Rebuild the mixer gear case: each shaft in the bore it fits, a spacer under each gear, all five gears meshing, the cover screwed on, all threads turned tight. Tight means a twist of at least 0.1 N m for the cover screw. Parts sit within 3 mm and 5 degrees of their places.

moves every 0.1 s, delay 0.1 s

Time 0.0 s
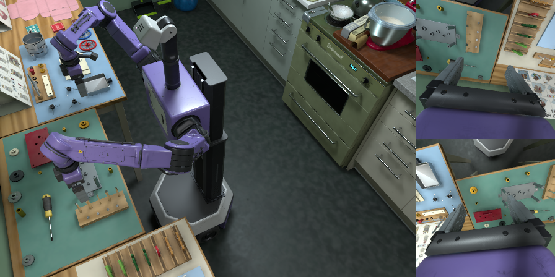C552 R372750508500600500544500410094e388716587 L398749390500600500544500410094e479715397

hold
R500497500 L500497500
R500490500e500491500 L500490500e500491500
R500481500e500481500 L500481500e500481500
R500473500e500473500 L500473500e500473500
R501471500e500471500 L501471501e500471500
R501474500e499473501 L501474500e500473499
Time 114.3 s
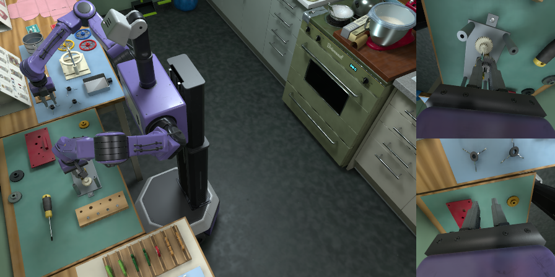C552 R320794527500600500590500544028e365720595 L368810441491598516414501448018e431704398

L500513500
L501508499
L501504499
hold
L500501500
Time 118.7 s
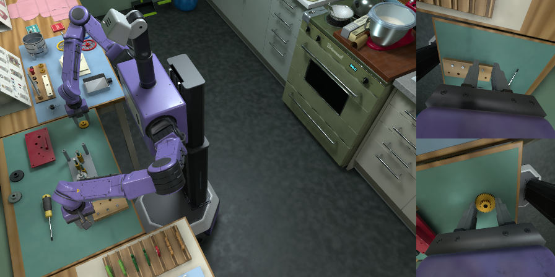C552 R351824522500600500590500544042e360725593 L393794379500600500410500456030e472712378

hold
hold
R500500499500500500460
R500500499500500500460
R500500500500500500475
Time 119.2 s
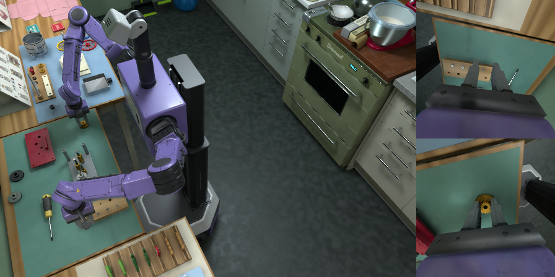C552 R351824522500600500590500544021e360725592 L393794379500600500410500456030e472712378

hold
R500497500
R500493500
R501485497
R502476493e506492502
R505469482
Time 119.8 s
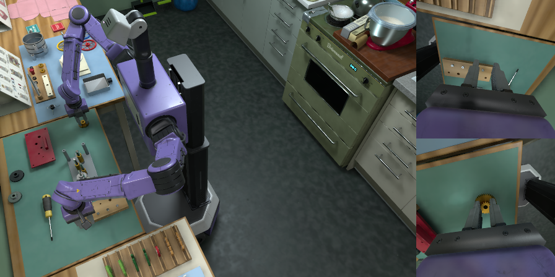C552 R351822521500600500590500544021e361725593 L393794379500600500410500456030e472712378

R508467468
R511468456
R514469447
R515469443e492471447
R516470442e494476447
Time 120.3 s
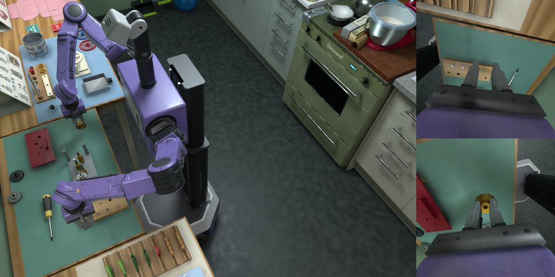C552 R355808506500600501590500544021e359714581 L393795379500600500410500456030e472712379

R516471441e496480448
R517474440
R517479438
R517485437
R517490436e503496440
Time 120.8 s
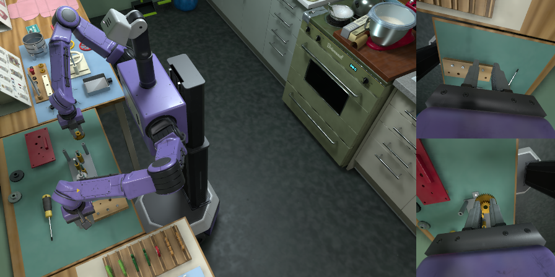C552 R361798482500600501590500544021e358704558 L393794379500600500410500456030e472712379

R518494435e504501440
R518496436e506505441
R517497436e509508443
R515497444e509509451
R512498456
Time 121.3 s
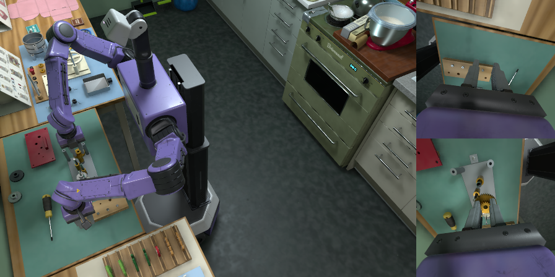C552 R368795455500600501590499544021e360704532 L393795379500600500410500456030e472712379

R507499472
R503499486
hold
hold
hold
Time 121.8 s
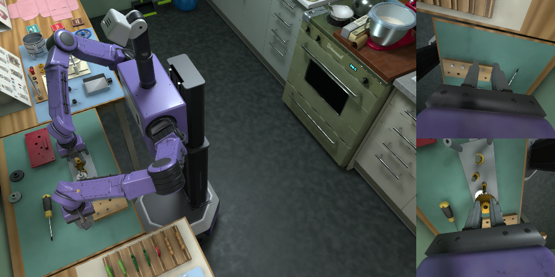C552 R371795446500600500590500544021e363706522 L393795379500600500410500456030e472712378

hold
R498503503500498500500
R497507507500497500500
R495511511500495500500
R494514512500494500500
R495513510500495500500
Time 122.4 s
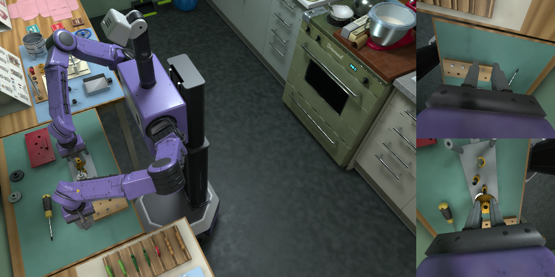C552 R370797448500600500588500548021e361707523 L393795379500600500410500456030e472712378

R497511505
R499508502
R500506501
hold
hold
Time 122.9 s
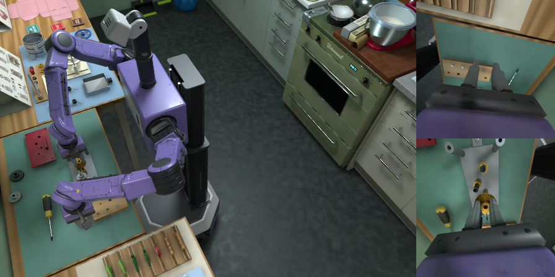C552 R369802450500600500586500551021e360709524 L393795379500600500410500456030e472712378

R500500500
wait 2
R500506500
R500514500
R500522501
R500524501
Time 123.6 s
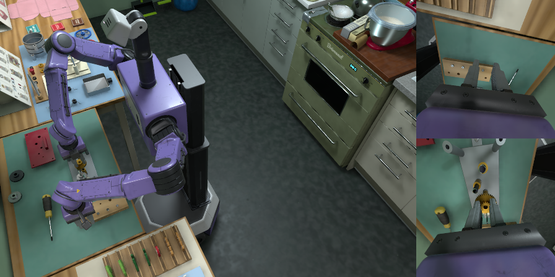C552 R369804450500600500586500551021e359709523 L393794379500600500410500456030e472712378

R501521500e495511494
R500516500
R501510500
R500507500
hold
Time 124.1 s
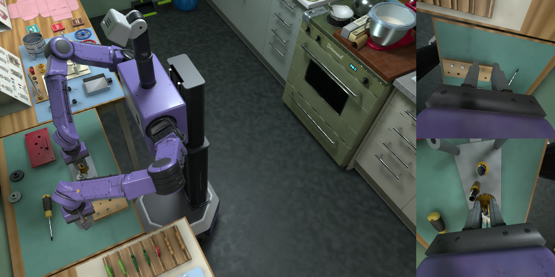C552 R369812450500600500586500551021e358713521 L393795379500600500410500456030e472712378

hold
hold
R500500500500500500512
hold
hold
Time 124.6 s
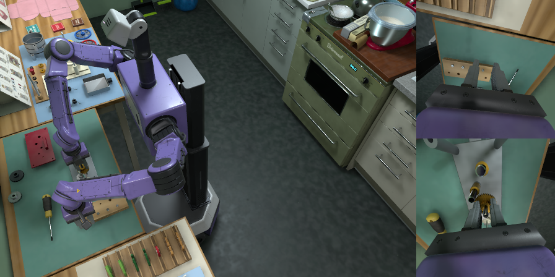C552 R369813450500600500586500551033e358714520 L393794379500600500410500456030e472712378

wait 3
R500492500
R500482500
R500465500
R500455501
R500455501
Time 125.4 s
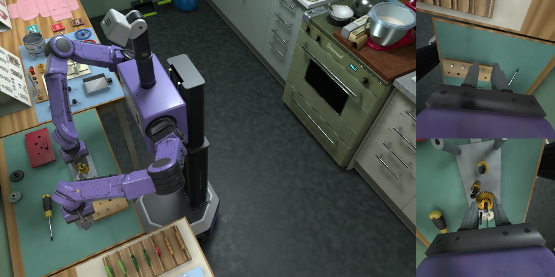C552 R369808449500600500586500551033e359711522 L393795379500600500410500456030e472712378

R500464500e504488512
R500479500
R500490500500500500500
R500498500
hold
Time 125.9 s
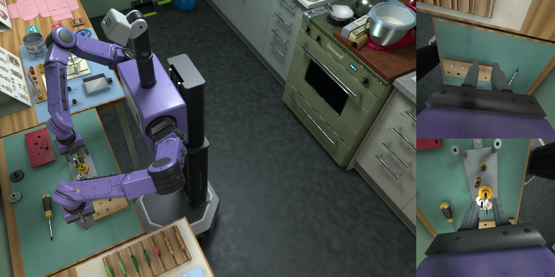C552 R369794450500600500586500551033e361706526 L393794379500600500410500456030e472712378

hold
B504500500
B516500500
B531500500
B539500500
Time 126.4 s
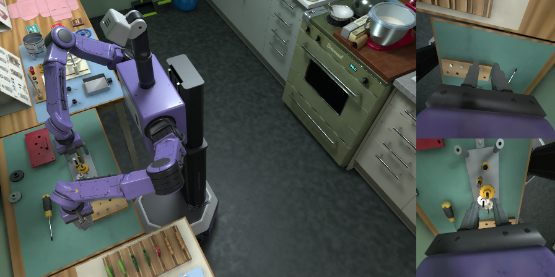C552 R367794448499600500586501551033e359706525 L391794378499600500410499456030e470712377

B534500500
B519500500
hold
hold
hold
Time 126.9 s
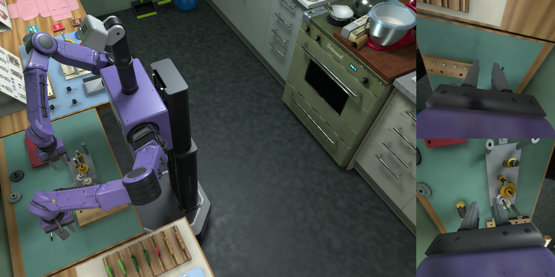C552 R355795443500600500586500551033e347706520 L379795372500600500410500456030e459712372

hold
hold
hold
hold
hold
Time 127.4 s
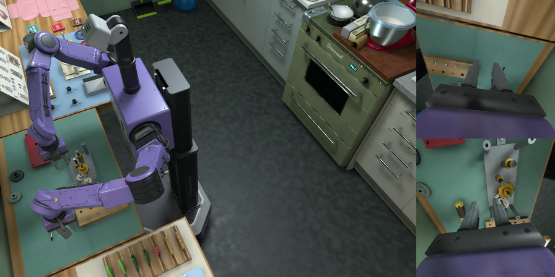C552 R355795443500600500586500551033e347706520 L379795372500600500410501456030e459712372

hold
hold
hold
hold
R496501499500503500511
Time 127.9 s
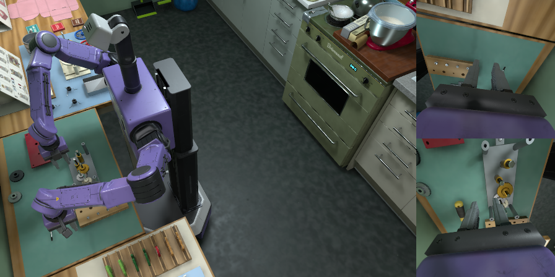C552 R355795443500600500586500551033e347706520 L379795372500600500410500456030e459712372

R491503497499507500500
R481507493499513499500
R472510489498519499500
R467512486498522499500
R465513486497524500500
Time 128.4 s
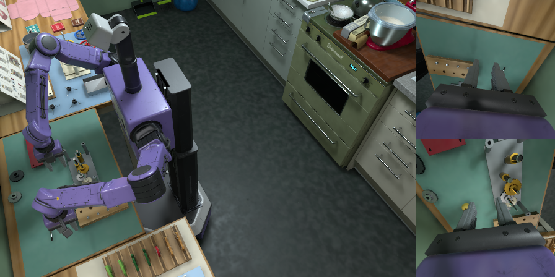C552 R349797440501600499593499536044e347708518 L380795373500600500410500456030e459712372

R465513486497524500500
R464513486497525500500e495513490
R464513486497524500500e495515489
R463514486497524500500e495516488
R463513486497524501500e497515487
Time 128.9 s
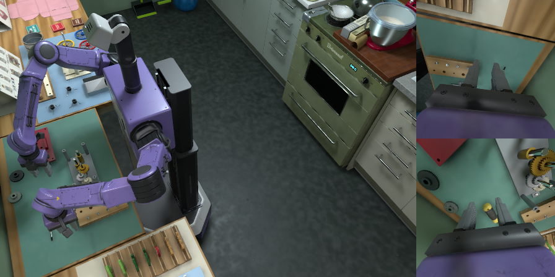C552 R334802434501600495600500502044e345713514 L380794373500600500410500456030e459712372

R463513486497525501500
R464513486497525501500
R464513486497525501500
R463513486497524502500
R464513486497524502500
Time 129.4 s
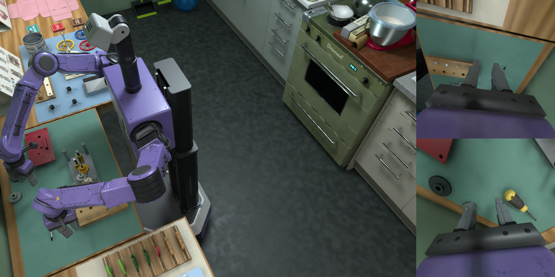C552 R319808429498600492594500467044e344720507 L380794373500600500410500456030e459712372

R463512486497524502500
R464513486497524502500
R467516488498522502500
R473519490498519502500
R482520493499512501500
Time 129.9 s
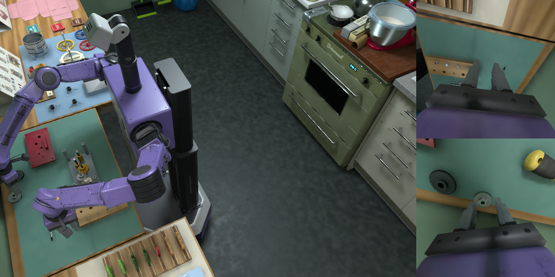C552 R304814423492599490578500437044e345730499 L380794373500600500410500456030e459712372

R490517496499507501500
R496512498
hold
R500502500
hold
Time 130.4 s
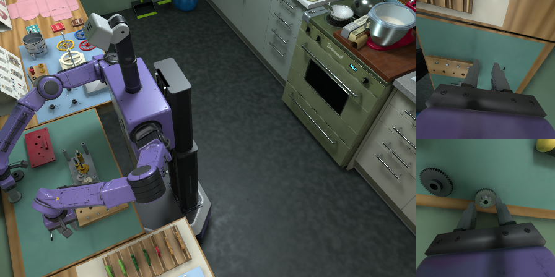C552 R300820422491599490572500431044e345738496 L380794373500600500410500456030e459712372

hold
R500504500
R500508500
R500512500
R500512500
hold
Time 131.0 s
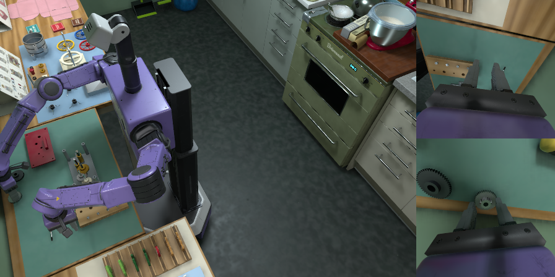C552 R300822422490599490572500431044e345739495 L380795373500600500410500456030e459712372

hold
hold
R500500500
hold
hold
R500500500500500500460
R500500500500500500460
R500500500500500500460
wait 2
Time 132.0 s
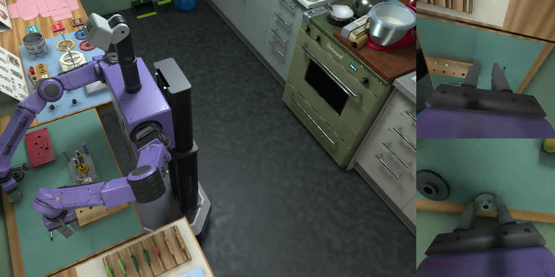C552 R300824422490599490572500431044e345741495 L380794373500600500410500456030e459712372

R500500500500500500468
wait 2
R500497501
R500493501
R502485501500499500500
R506477503500497500500
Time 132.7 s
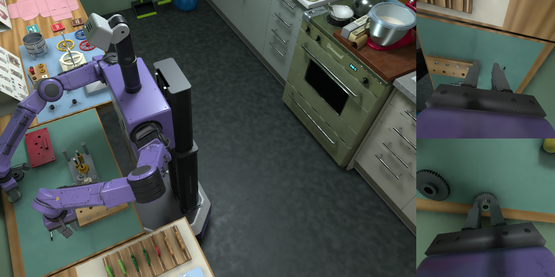C552 R300823422490599490572500431023e345740495 L380795372500600500410500456030e459712372

R514473506500493500500e497471515
R525473512500487500500
R535477516500482500500
R541480519500479500500
R544481520500477499500
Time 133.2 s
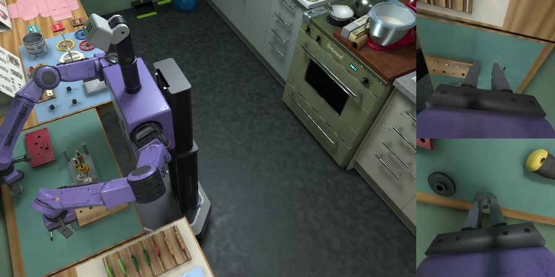C552 R307814425491599489580500440023e344728501 L380795372500600500410500456030e459712372

R544482521500477499500
R545482521501477499500
R544483521501477500500e501475527
R545482520501477500500e501478526
R545482520500476499500e501481526
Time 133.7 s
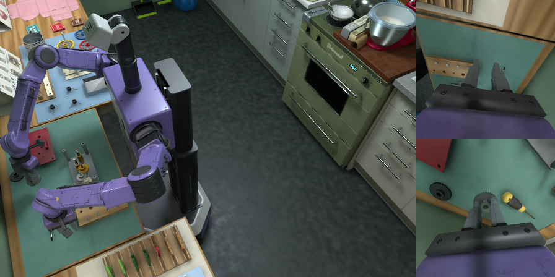C552 R325806433495599486595500469023e346713512 L380795373500600500410500456030e459712372

R544482521500476499500e503482525
R544483521500476499500e503484524
R544483521501477500500e503486523
R545483520501477500500
R545485520501477500500
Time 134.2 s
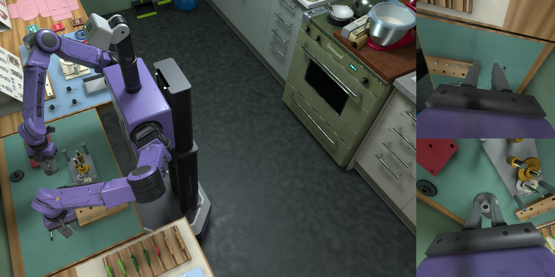C552 R343799441500599485600500502023e347705523 L380794373500600500410500456030e459712372

R544488520500477499500
R539492519500480499500
R531494515500485499500
R520497510501490500500
hold
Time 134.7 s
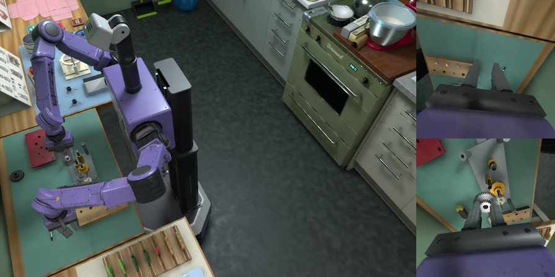C552 R360795449504599486595500532023e348701530 L380794373500600500410500456030e459712372

R504499501
hold
hold
hold
R499503504
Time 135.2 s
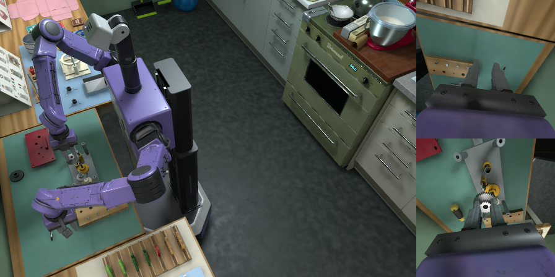C552 R363794450505599487593500536023e349701531 L380795373500600500410500456030e459712372

R497507508500501500500
R495511513
R494513515500502500500e494504510
R495513512
R498512508
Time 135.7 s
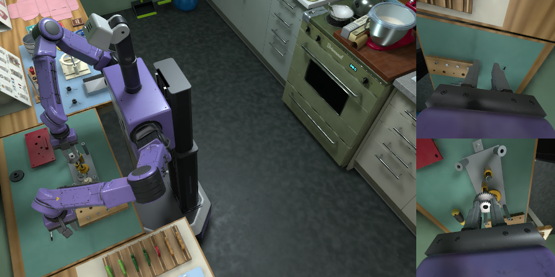C552 R361798454505599487594500535023e348701532 L380795373500600500410500456030e459712372

R499509503
R500506501
hold
R500501500
hold
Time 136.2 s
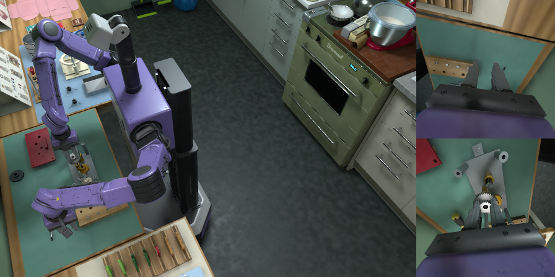C552 R361801455505599487594500534023e347702533 L380795372500600500410500456030e459712372

hold
hold
R501505500
R501511501
R500517501
R500518500
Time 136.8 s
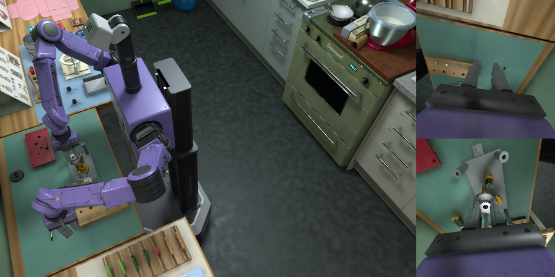C552 R361803455505599487594500534023e346703532 L380794373500600500410500456030e459712372

R500516500
R500512500
R501508500
R501506500
hold
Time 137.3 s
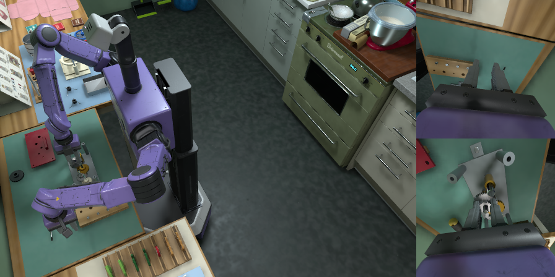C552 R361809455505599487594500534023e346705528 L380795373500600500410500456030e459712372

hold
hold
hold
R500500501500500500513
hold
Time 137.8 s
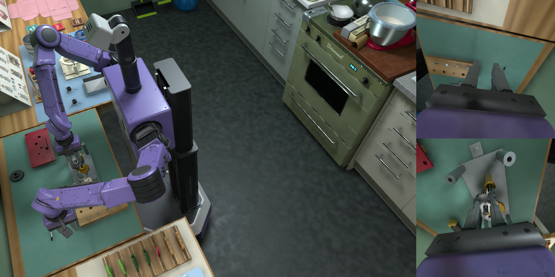C552 R361810455505599487594500534023e346705528 L380795373500600500410500456030e459712372

hold
R500500500
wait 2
R500491500
R499481500500500500506
R494467500
R487462499e500495521
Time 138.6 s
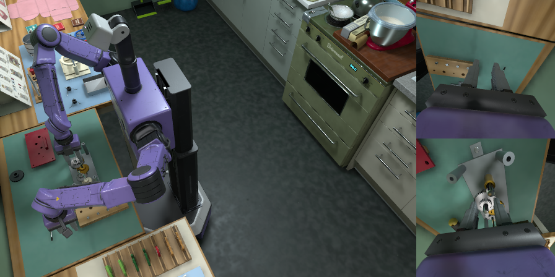C552 R361808455505599487594500534038e346704529 L380795372500600500410500456030e459712372

R470471497501499500500e493504517
R453488495503498501500e486514507
R439505493504497501500
R433515492504497501500
R431519492504497502500
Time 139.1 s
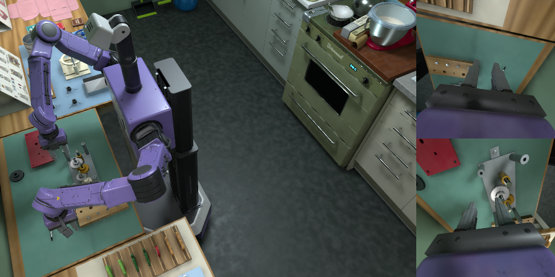C552 R348799454504599489593500536042e343706534 L380794373500600500410500456030e459712372

R431521493504497502500
R432521493504497503500e484532484
R432521493503497503500
R431521493503496503500
R432522493503497503500
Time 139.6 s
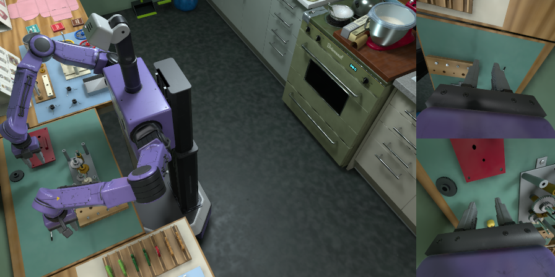C552 R319807451503600496592499540042e336719528 L380794373500600500410500456030e459712372

R438524494503497502500
R448525494503498502500
R465524496502498502500
R481520497
R493513498
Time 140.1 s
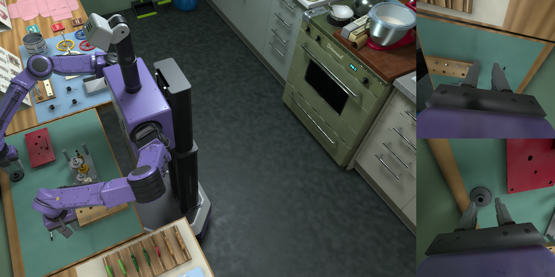C552 R295816448502600500590498544042e333734518 L380795373500600500410500456030e459712372

hold
hold
R500500500
hold
hold
R500504500
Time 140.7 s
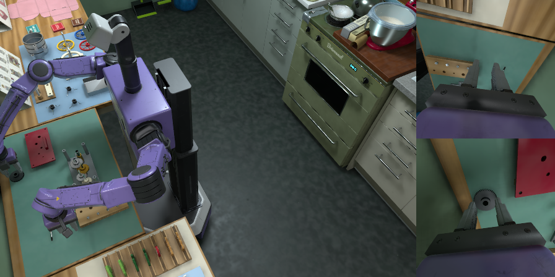C552 R293820448500600500590500544042e333736516 L380795373500600500410500456030e459712372

R500509500
R500513499
R500513499
R500510500
hold
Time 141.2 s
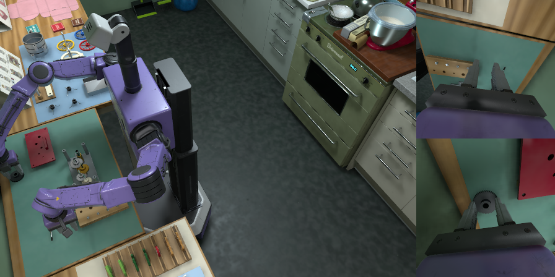C552 R293824448500600500590500544042e333738515 L380795373500600500410500456030e459712372

hold
hold
R500499500499500500460
R500499500500500500460
R500499500500500500470
hold
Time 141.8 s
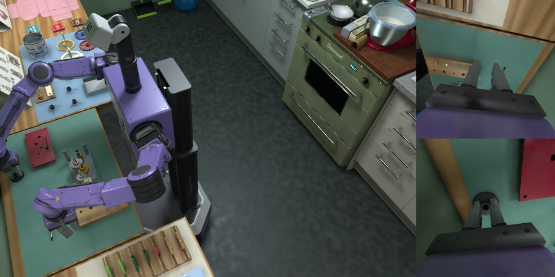C552 R293824448500600500590500544022e333739515 L380795373500600500410500456030e459712372

hold
R500495500
R501489500
R506479501e500487508
R514473502e501479513
R530470505e501471519
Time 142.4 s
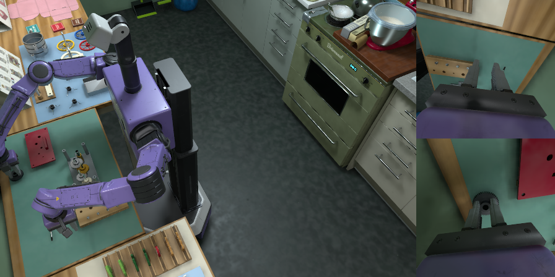C552 R294822448500600500590500544023e333737516 L380795373500600500410500456030e459712372

R545471508
R557473510
R562474511
R565475512
R565476512e514465518
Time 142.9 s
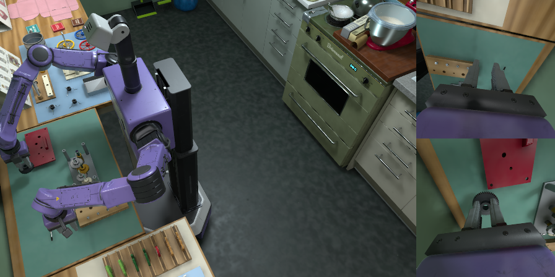C552 R311810451499600500590501544023e335722524 L380795373500600500410500456030e459712372

R565476512e515468516
R565476512
R565477512
R565479512
R565483512e521475506
